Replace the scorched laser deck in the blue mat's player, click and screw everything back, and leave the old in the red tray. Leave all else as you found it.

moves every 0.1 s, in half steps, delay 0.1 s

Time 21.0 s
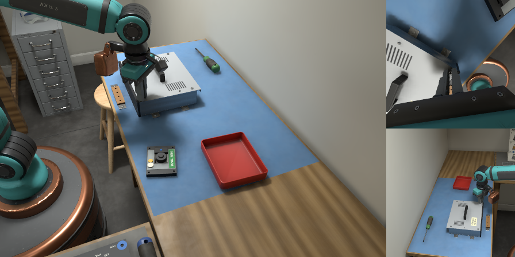C543 R462645438500600501462501407007

hold
hold
hold
R499498498499546498510
R499498498497592500508
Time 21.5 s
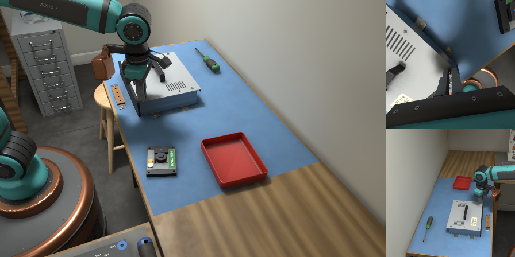C543 R462645438500600501483500401008

R497498500498630501500
R498496501500642500500
R497496500500644500500
R497496500500644500500
R497498500500642500500
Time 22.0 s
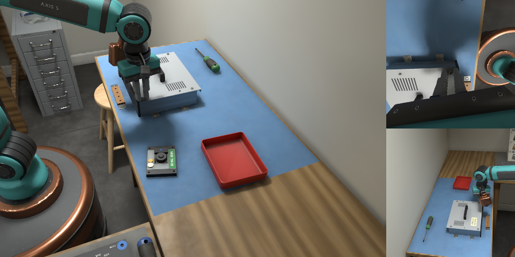C543 R462645438500600499411499454015

R497498500502642499500
R497498500499642498500
R497498500499644498500
R498498501500644500500
R498498501502644499500
